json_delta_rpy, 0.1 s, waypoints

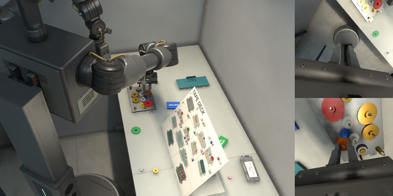R 552 -162 40, 0 0 -100, -48 88 0, 19. L 371 5 314, 0 0 -100, -34 -94 0, 19. Base. Camera -530 -716 1231, 62 32 -72, 46 -89 1

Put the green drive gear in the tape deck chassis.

{"right": {"position": {"x": -0.8, "y": -0.7, "z": 18.3}, "rotation": {"roll": 0.0, "pitch": 0.2, "yaw": 0.0}}, "left": {"position": {"x": -0.4, "y": 0.2, "z": 0.3}, "rotation": {"roll": 0.1, "pitch": 0.2, "yaw": -0.4}, "grip": 0.18}, "base": {"forward": -0.1, "left": 0.0, "turn_left": 0.0}}
